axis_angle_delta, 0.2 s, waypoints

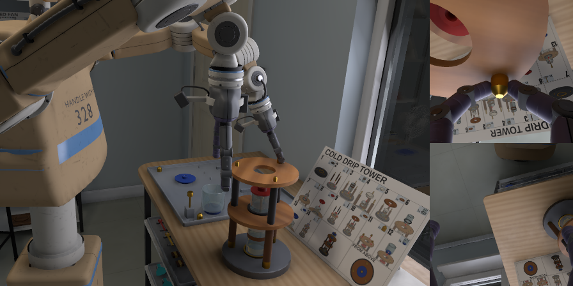R 365 -185 411, 0 0 -100, 0 100 0, 126, tips 0 -74 146, 0 74 147. L 577 161 295, 42 -5 -90, 9 100 -2, 12, tips 0 13 144, 0 -16 145. Base. Camera 274 -857 687, 11 94 -33, 99 -10 5

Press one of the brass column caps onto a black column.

right position: 0.1 0.1 0.0; index: 0.0 0.0 0.0
left position: -0.2 0.0 -1.0; rotation: 0.97 0.09 0.23 0.9; gripper: 0.0; thumb: 0.0 -2.4 -1.3; index: 0.0 3.6 -2.2
